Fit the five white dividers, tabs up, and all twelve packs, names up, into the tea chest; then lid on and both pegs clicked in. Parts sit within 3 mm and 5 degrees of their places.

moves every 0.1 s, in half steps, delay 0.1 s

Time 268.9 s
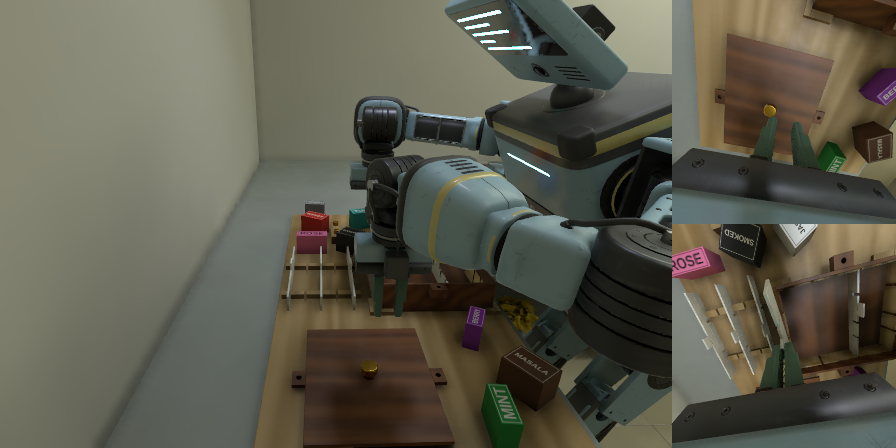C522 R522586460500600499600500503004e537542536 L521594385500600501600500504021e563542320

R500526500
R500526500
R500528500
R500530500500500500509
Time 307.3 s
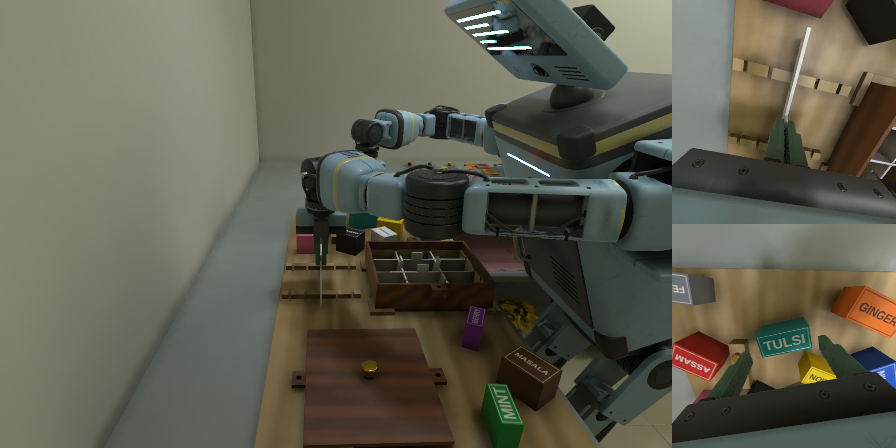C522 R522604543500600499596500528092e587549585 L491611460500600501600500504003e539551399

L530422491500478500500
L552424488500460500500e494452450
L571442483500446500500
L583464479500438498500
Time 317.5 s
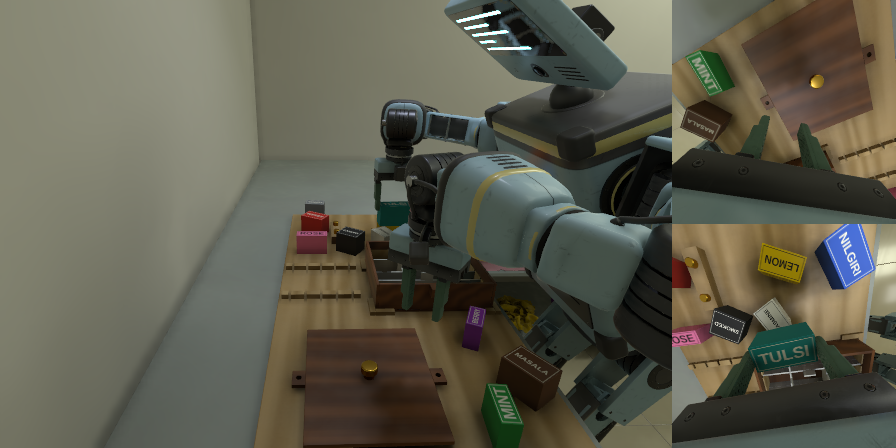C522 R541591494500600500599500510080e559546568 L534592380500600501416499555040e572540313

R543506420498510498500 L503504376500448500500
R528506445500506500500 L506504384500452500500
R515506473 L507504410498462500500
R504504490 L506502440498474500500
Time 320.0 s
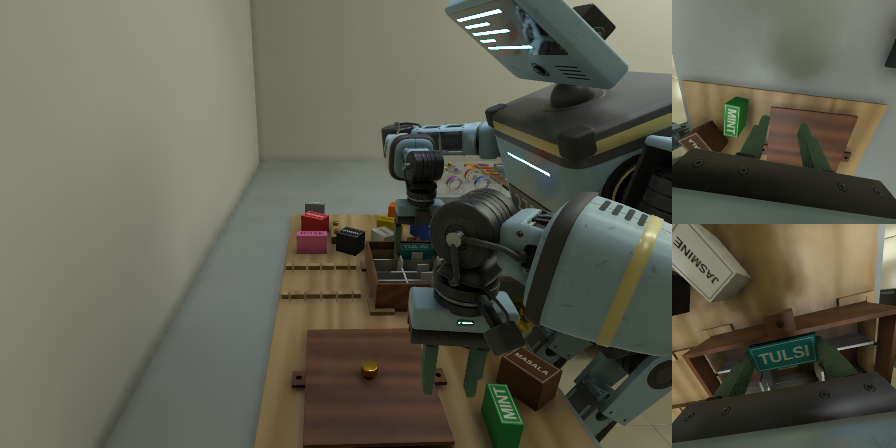C522 R551611475500600499600500503080e547557552 L535594345500600500400500507040e597543300

R500502500
hold
hold
R500500500500500500507
hold
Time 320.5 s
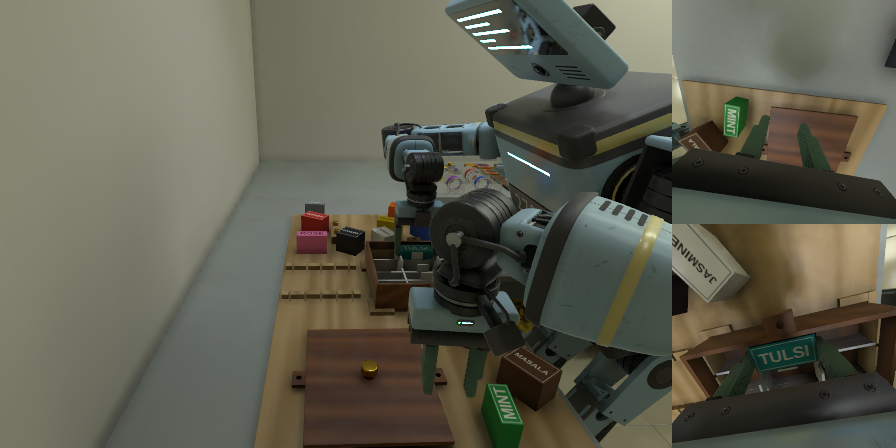C522 R551612475500600499600500503080e547558552 L535594345500600500400500507040e597543300

hold
hold
R500494500
R500484500
R500468500
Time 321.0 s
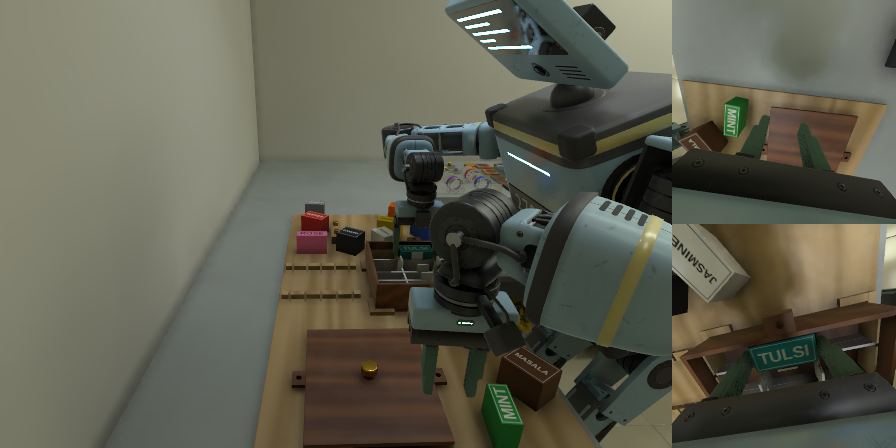C522 R551611475500600499600500503087e547558552 L535594345500600500400500507040e597543300

R498450502e496464504
R487450516500502500497
R473470537
R454488560500502500497
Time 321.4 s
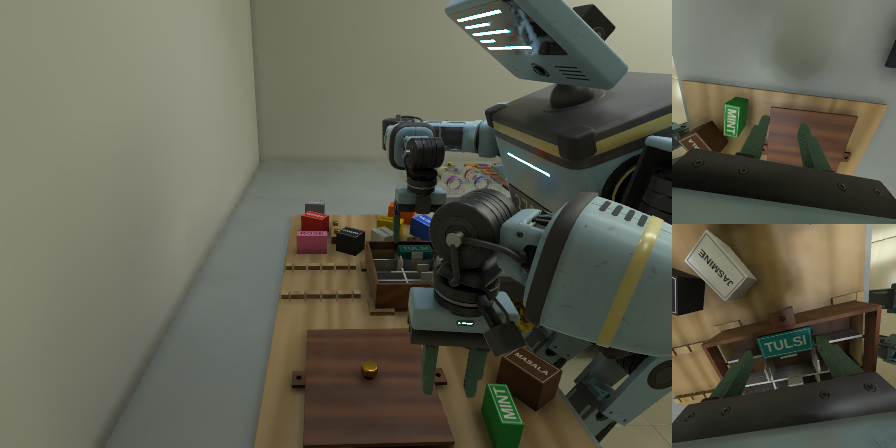C522 R549603476500600499600500503084e547552554 L535594345500600500400500507040e597543300

R437500582500502500500
R428504593500504500497
R424504599500504500500
R422504599500504500497
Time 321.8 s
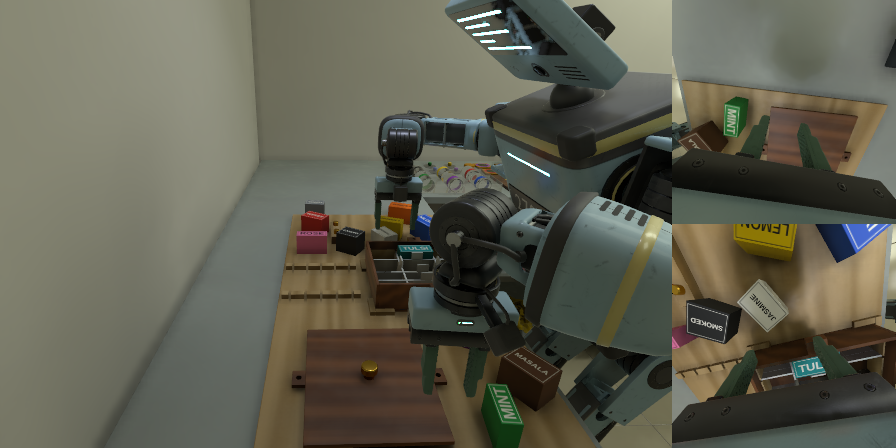C522 R537601492500600499600500501078e558551567 L535594345500600500400500507040e597543300

R422504599
R424504601502504500497e533492525
R424504601e525492519
R422504599500504502500e516496511
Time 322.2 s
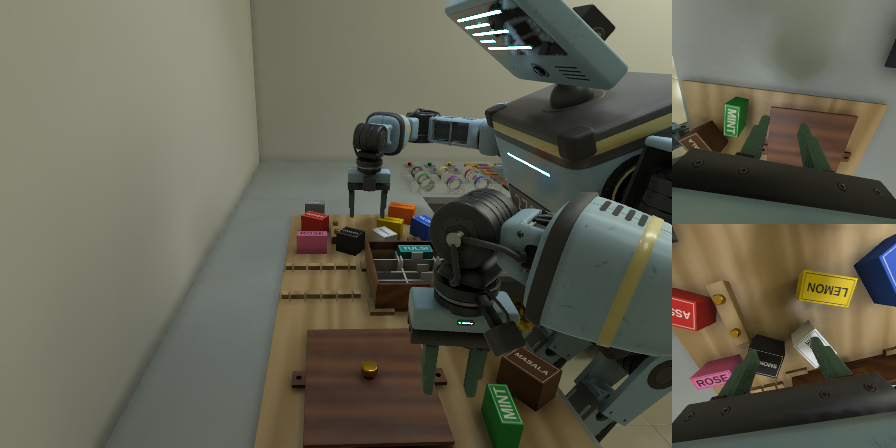C522 R520602513501600499600499498072e568550575 L535594345500600500400500507040e597544300

R420504599500504502500e504498502
R422504599502504500500e494498496
R422504597502504500500
R422504597
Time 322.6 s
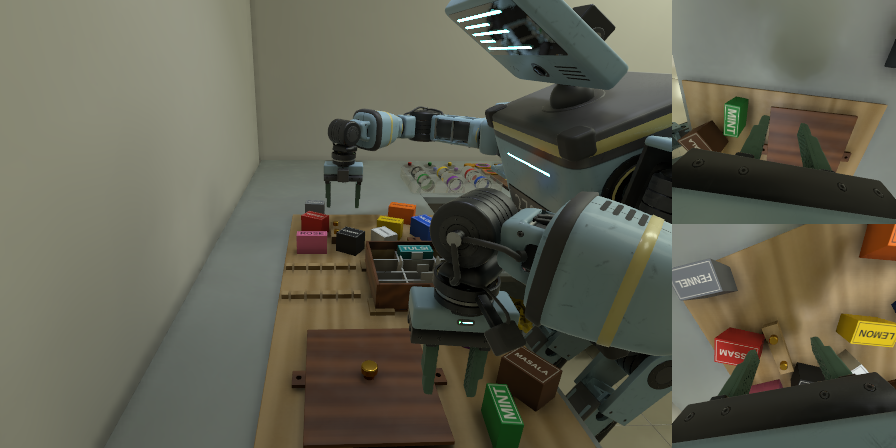C522 R504603535501600498600499495072e569549576 L535594345500600500400500506040e597543300

R424504595500502502500
R435504582502504502500
R448504562
R467502539
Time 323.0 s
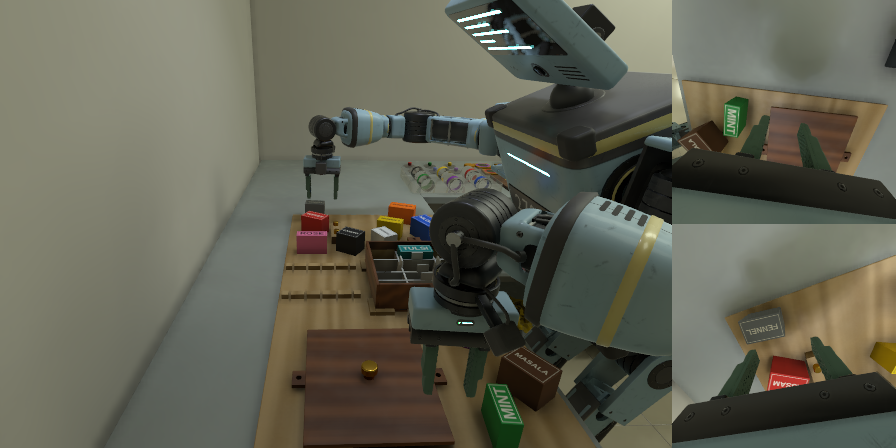C522 R488604555500600498600500493072e564550572 L535594345500600500400500507040e597543300

R483500517
R494500504
hold
R498500498
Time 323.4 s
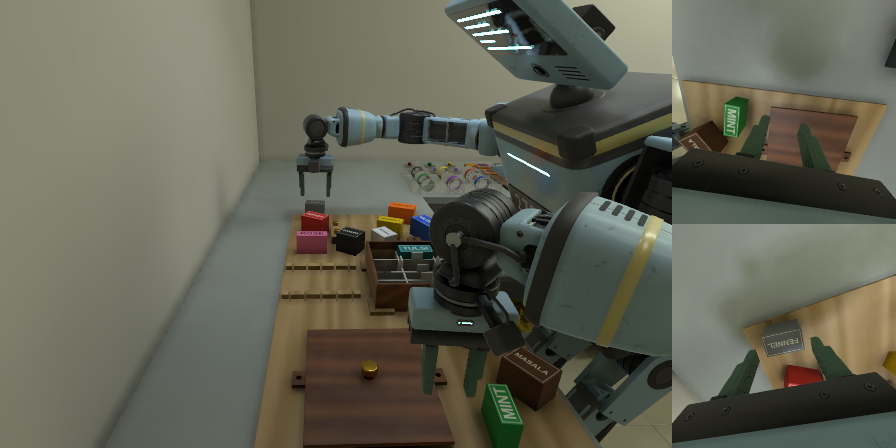C522 R484604561500600499600500493072e561550569 L535594345500600500400500507040e597543300

hold
hold
hold
R500502500
R500506500498500500500
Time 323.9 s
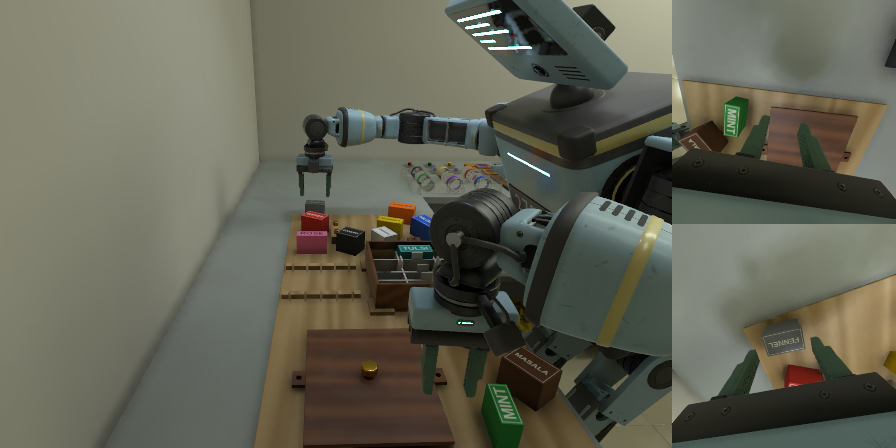C522 R484604560499600499600500492072e561550569 L535594345500600500400500507040e597543300

R498516500
R498524500
R500528500
R500526500500500500497
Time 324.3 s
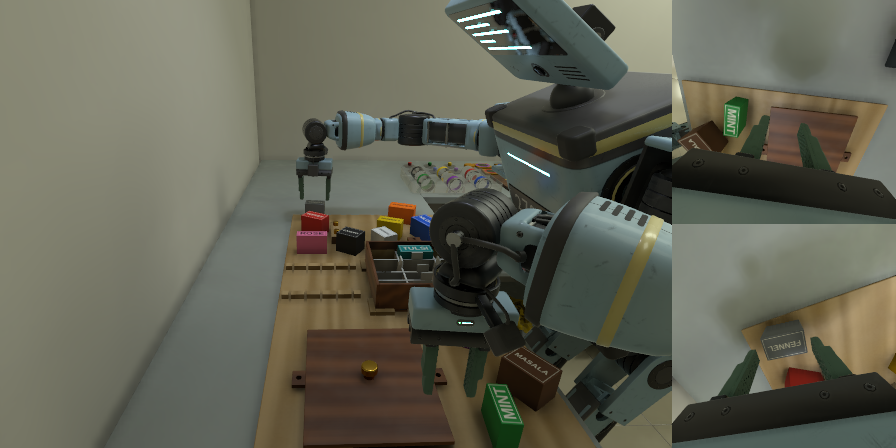C522 R483608560500600498600500492072e560552569 L535594345500600500400500507040e597543300

R500518500
R500510500500500500497
R500504500
R500502500500500500497
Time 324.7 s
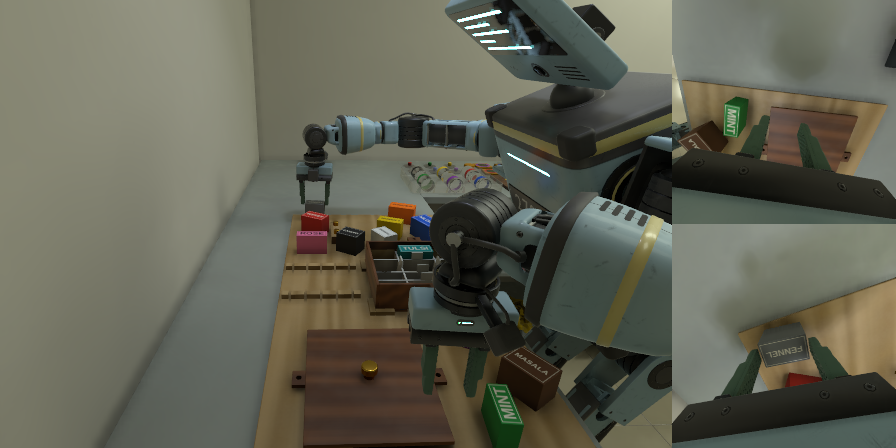C522 R483612560500600498600500492067e560553569 L535594345500600500400500507040e597543300

hold
R500500500500500500497
hold
R500500500500500500497
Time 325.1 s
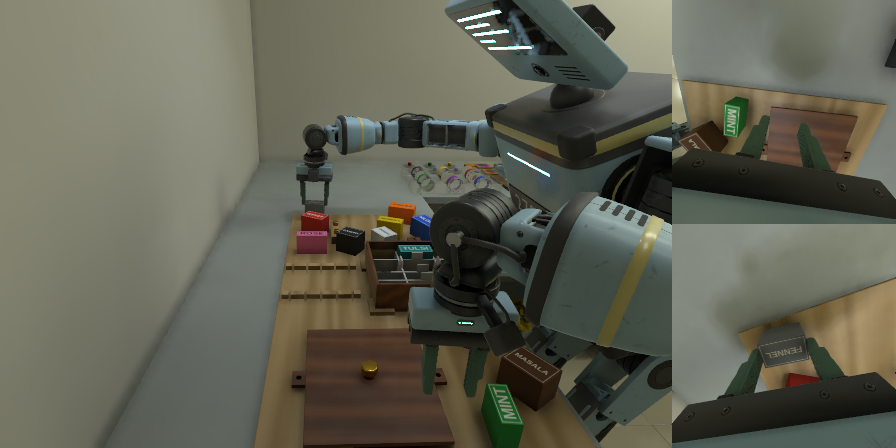C522 R483612560500600498600500492061e560553569 L535594345500600500400500507040e597543300

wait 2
R500488500500500500497e500488502
R502472498
R506448490
R513432478
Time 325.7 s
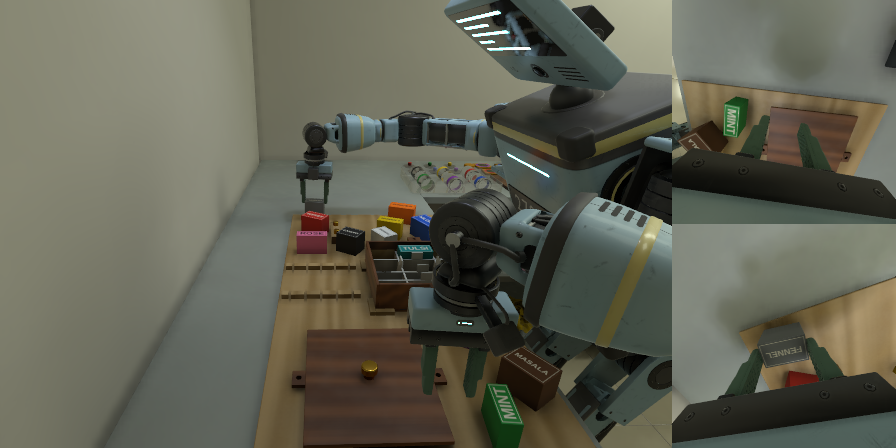C522 R483609560500600498600500492061e560551569 L535594345500600500400500507040e597544300

R526422453500498500500
R539426425
R552446404500496500500e512480510
R558468394e512486508
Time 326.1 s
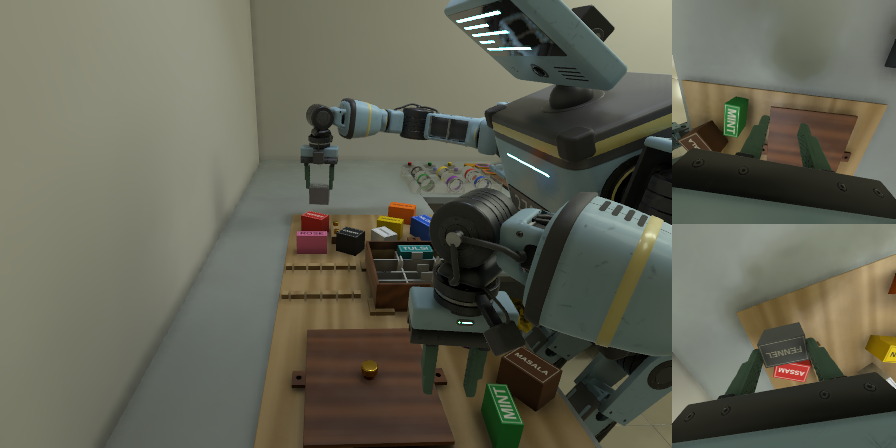C522 R489594551499600498600501493061e563547572 L535594345500600500400500507040e597544300

R560490388500496498500e504496502
R560500388498496498500e494502496
R560506386498496498500e486504489
R560504386498496500500e479502483
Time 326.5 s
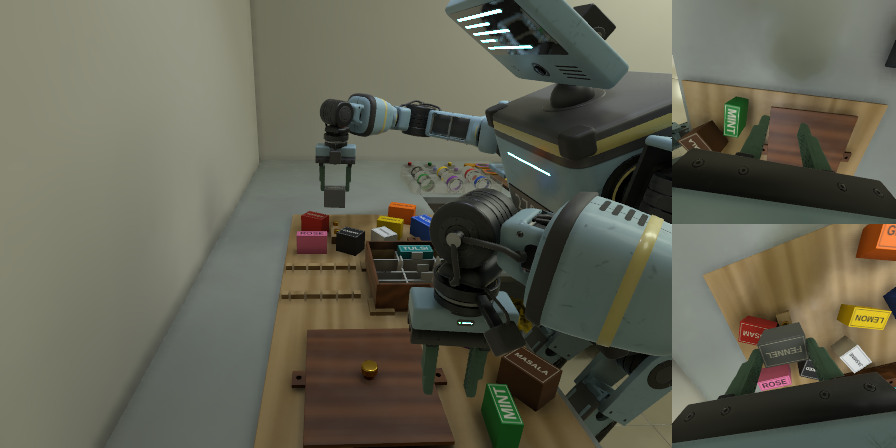C522 R501590528500600499600500496061e564545572 L535594345500600500400500507040e597543300

R560504386498496500500e471502475
R562506388498496498500e463502467
R560504388498496498500e456500456
R560506388500496498500e452500452
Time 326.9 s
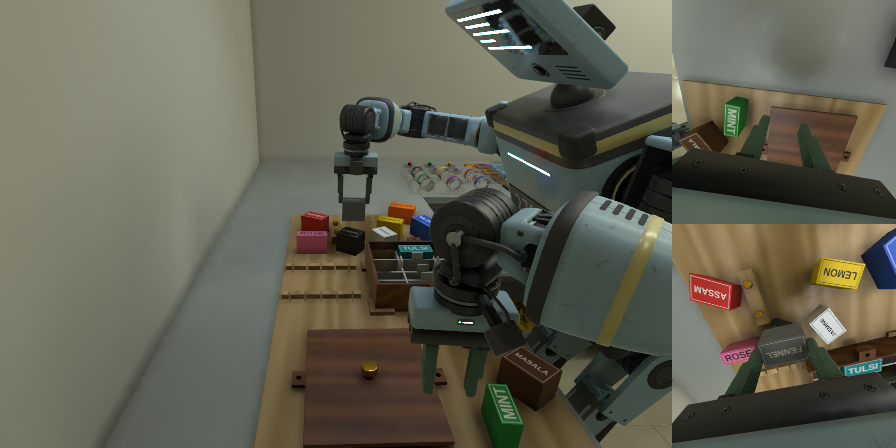C522 R514590504500600498600500499061e559545568 L535594345500600500400500507040e597543300

R558502392500496500500e450498444
R554504402498496500500e452500438
R541504423498496500500e464500451
R528506449
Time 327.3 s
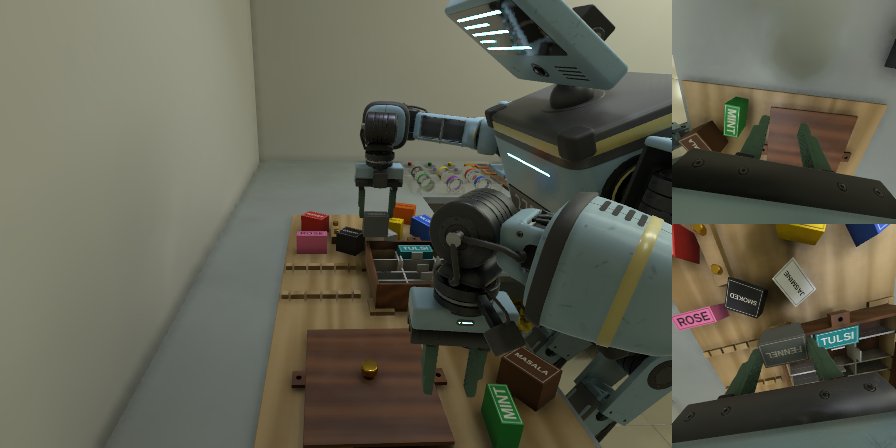C522 R527591481500600498600500502061e548545556 L535594345500600500400500507040e597543300

R515504475
hold
R500502498
hold
